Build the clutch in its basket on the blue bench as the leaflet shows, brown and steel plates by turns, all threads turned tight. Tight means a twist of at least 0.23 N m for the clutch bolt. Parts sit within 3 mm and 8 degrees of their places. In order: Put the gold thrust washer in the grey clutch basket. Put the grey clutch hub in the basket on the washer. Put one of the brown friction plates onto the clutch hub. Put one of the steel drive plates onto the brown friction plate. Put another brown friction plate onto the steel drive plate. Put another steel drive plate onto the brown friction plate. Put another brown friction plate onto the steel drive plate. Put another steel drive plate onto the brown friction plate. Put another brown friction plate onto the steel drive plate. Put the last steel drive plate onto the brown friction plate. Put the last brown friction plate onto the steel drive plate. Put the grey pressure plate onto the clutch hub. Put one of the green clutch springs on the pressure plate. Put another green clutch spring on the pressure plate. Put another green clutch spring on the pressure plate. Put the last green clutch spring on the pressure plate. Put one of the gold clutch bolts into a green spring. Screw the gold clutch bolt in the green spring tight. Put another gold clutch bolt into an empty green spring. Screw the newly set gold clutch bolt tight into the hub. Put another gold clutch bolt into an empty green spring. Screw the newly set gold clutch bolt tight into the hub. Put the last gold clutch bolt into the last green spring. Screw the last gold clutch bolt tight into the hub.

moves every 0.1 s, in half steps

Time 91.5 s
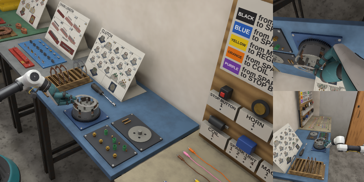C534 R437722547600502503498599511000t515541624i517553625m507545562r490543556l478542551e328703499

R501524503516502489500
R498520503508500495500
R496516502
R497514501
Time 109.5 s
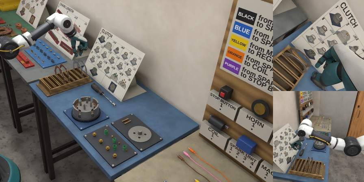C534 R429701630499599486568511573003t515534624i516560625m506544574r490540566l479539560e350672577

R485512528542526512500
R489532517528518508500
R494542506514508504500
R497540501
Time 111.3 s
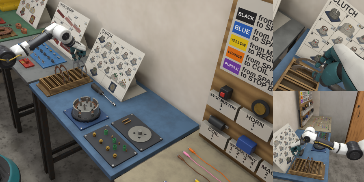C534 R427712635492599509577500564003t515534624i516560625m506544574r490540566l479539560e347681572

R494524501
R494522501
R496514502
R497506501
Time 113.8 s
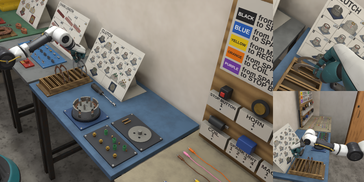C534 R426714636492599510577500563000t515541624i517552625m507544565r490541557l479541552e346682572

R497440501m500501498r500501499l500501499
R497434501
R497434498
R498420499497498501500t503512496r499502499
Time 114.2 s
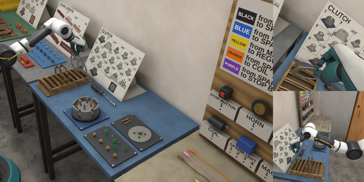C534 R426703636492599510577499563000t514541624i517552625m507545563r490541556l478542551e348679573

R500410496496496500500
R506426487484488499500
R512462474469478497500
R517492466460472496500
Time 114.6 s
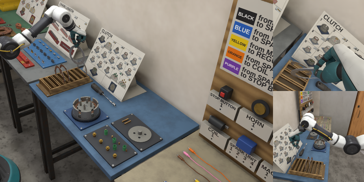C534 R428688632493600498572506570000t513541624i517552625m507545563r490543556l478542551e353668577

R517510461458468495500t505512496i501489496
R517516459458466495500
R514516459461462494500
R512516458463460495500
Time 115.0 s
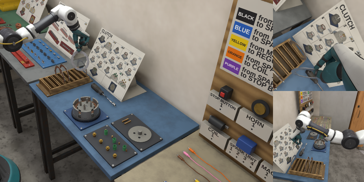C534 R433692623501595468553527580000t514541624i517552625m507545563r490543556l478542551e356660579

R510516454465458495500
R508514453467456496500
R507516452467456496500t506513495
R505514451470456495500
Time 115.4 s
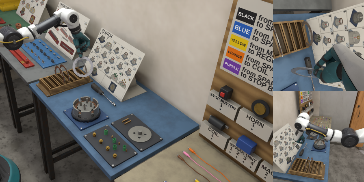C534 R436695612517584448528546584000t514541624i517552625m507545563r490543556l478542551e357658578

R503516450472454496500
R503514447471454498500
R501514446471454498500
R498514444471452498500
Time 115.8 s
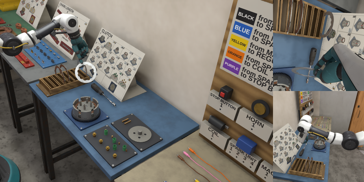C534 R438699601538571441501563578000t514541624i517552625m507545563r490543556l478542551e356666575

R499514442472452496500
R497514441472454496500
R495514440473454494500
R494512439473454494500
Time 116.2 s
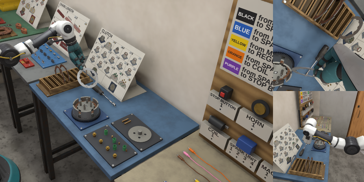C534 R439702589560559445479577560000t514541624i517552625m507545563r490543556l478542551e353678568

R494512435471454493500
R494514432471454489500
R491514428473454487500
R490514427472456485500
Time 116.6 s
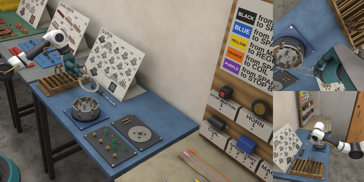C534 R439705575580544459469589534000t514541624i517552625m507545563r490543556l478542551e348691555

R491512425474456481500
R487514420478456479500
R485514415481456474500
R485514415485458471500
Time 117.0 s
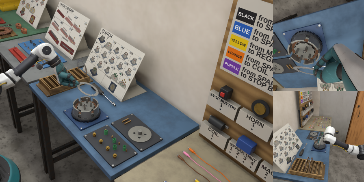C534 R438708559595525482477597510000t514541624i517552625m507545563r490543556l478542551e340703530

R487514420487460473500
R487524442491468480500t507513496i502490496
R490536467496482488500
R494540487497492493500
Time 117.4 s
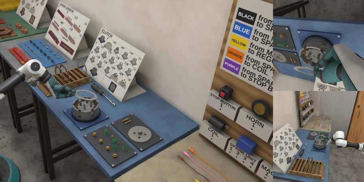C534 R436713547599510503490600499000t515541624i517552625m507545563r490543556l478542551e333702501

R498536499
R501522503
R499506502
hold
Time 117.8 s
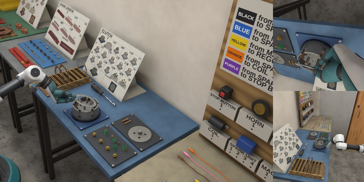C534 R436719547600509504491600498000t515540625i517552625m507545563r490543556l478542551e330703501

hold
R497502501506500494500
R499510502511502486500
R496518502516502479500
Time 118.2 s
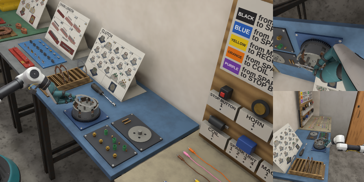C534 R436720546600504504496600503000t515540625i517552625m507545563r490543556l478542551e329703500

R495524504519502474500
R493524503517502477500
R496520502511500486500
R498514503504500493500
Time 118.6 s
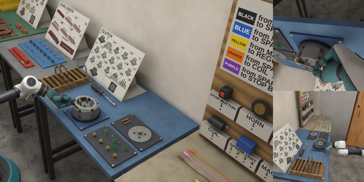C534 R435724547599489502510598514000t516540625i517552625m507545563r490543556l478542551e323705500

R499514502
R499512502
R499512502
R497512501
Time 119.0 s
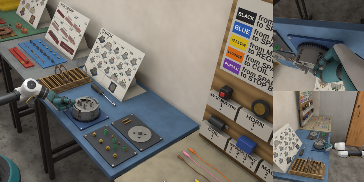C534 R436727547599489502511598514000t516540625i517552625m507545563r490543556l478542551e322706501

R497512501
R499512502
R499508502
hold
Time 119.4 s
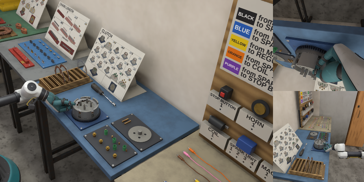C534 R435730547599488502511598514000t516540625i517552625m507545563r490543556l478542551e321707502

hold
hold
Rt505514494
hold
R502498501
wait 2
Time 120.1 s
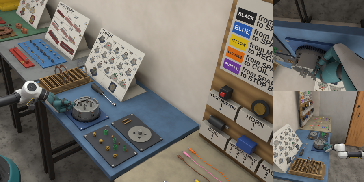C534 R435731547599489502511598514000t516540624i517552625m507545563r490543556l478542551e321707502

R502496501t504511496i500493497
R501494503t501504499i500498499
R501494503t500499500i500501500
Rt500498500i500502500
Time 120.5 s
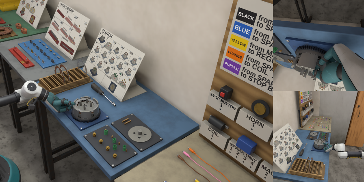C534 R435730547599489502511598514000t515539625i517552625m507545563r490543556l478542551e321707502

R490496501t501499500
R479496499
R472498496i500501500
R469494497t500497500i500505500m500500501r500499501l500500501
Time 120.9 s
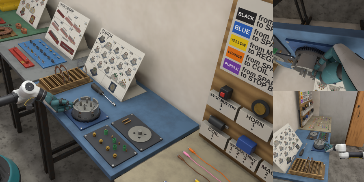C534 R432730546599489502511598514000t516537625i517554625m507545563r490543556l478542551e319707500

R475482498m500498504r500498504l500499504
R483464501i499505501m500497505l500499503
R492442505500502504500m500499504r500499506l501498505
R498428515500506512500t500499500m500500503l500500503
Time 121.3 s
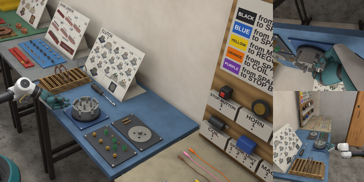C534 R428724546599490501510599514002t515535625i516560626m507543567r490541560l478540555e318706496

R504432535499516528500r500499504l500500503
R506450558500526545500m500500502r500499503
R505460574502532553500m500500502r500500502l501500501
R506464580505536555500m500500502r500500502l501500501
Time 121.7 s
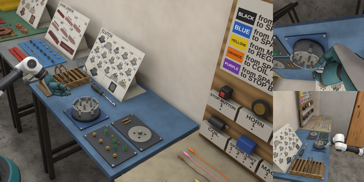C534 R429714555597517486485598515003t515534624i516560626m507543570r490540565l478540558e329708518

R503468580519544545500m500500502
R501470577529552533500m500500502l500499501
R497474572531556522500m500500502
R496476566531558518500m500500502
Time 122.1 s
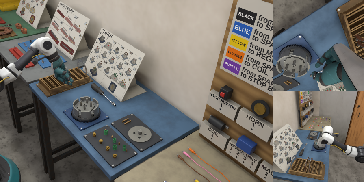C534 R429709570580546460470587539003t515534624i516560626m507543573r490540566l478539559e341699546

R494480562532560513500
R493482555531560510500
R492484554531560510500
R491482551533560511500
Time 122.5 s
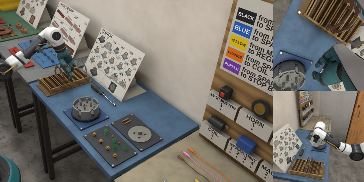C534 R427707582553563443486572568003t515534624i516560626m507543574r490540566l478539559e347690559

R490484546533558511500
R488484542532558513500
R487486539532560513500
R488486537532558513500
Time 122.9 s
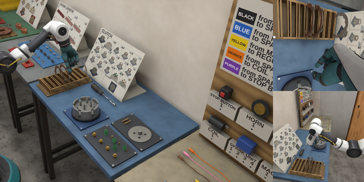C534 R424705591521580444513555583003t515534624i516560626m507543574r490540566l478539559e351683563

R485486535535556515500
R482488531539554517500
R481488526540552519500
R479490525542550520500
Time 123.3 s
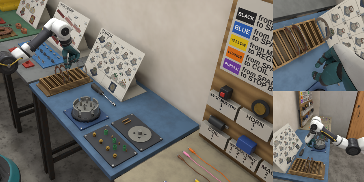C534 R420704599491593465541536584003t515534624i516560626m507543574r490540566l478539559e354682560

R478492524545546522500
R477494521547542523500
R475494520553540522500
R473496516557536522500
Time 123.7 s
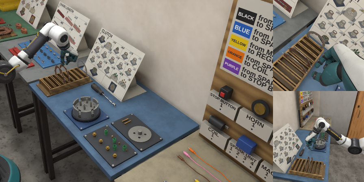C534 R415703605470595504563516576003t515534624i516560626m507543574r490540566l478539559e354689546

R471498515556530524500
R475502513551526521500
R484522506538520515500
R493544500522514509500
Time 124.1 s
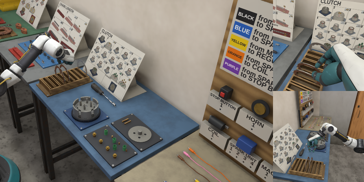C534 R410705609462582542575501566003t515534624i516560626m507543574r490540566l478539559e350695528

R500548496510506504500
R503540495
R502522497
R498506499
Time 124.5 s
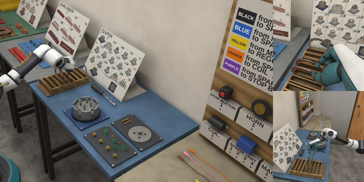C534 R411713608461580546577500564003t515534624i516560626m507543574r490540566l478539559e348697525

hold
hold
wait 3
R496496500
hold
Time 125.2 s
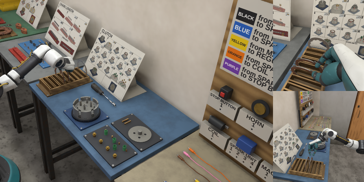C534 R411713608462580546577500564003t515534624i516560626m507543574r490540566l478539559e348697525

hold
hold
R493502503
R490510505
R486516510
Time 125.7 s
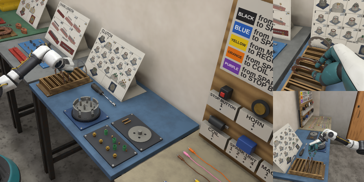C534 R410715608462580546577500564003t515534624i516560626m507543574r490540566l478539559e347698525

R485518512
R488514511
R492512509
R494504506
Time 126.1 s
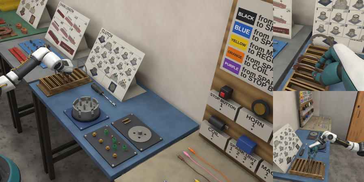C534 R408719611461580546577500564003t515534624i516560626m507543574r490540566l478539559e344700527

hold
hold
Rt500505500i501494500
hold
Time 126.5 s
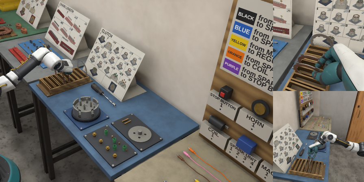C534 R408719611462580546577500564000t515536625i516557626m507543574r490540566l478539559e344700527

Rt500505500i501493500
Rt499505500i500495499
Rt500501499i500497499
R497498501t500506498i501494498m500501499r500500499
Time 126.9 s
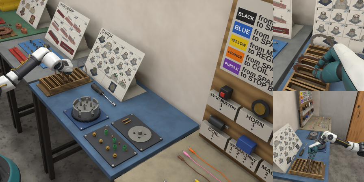C534 R408719611462580546577500564000t515538625i516554626m507543574r490540566l478539559e344700527

Rt501510496i502490496m500500497r500500497l501500497
Rt501511496i502490496m500500497
Ri502490496m500500497r500500497
Rm500500497r500500497l501501498
Ri501489496m500500497l501501498
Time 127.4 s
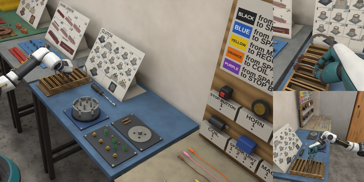C534 R408719611462580546577500564000t516540624i518553626m507543569r490540562l479540555e344700527

Rm500500497r500500497l500501498
hold
R497492501m500500497r500501497l500500498
R497480501
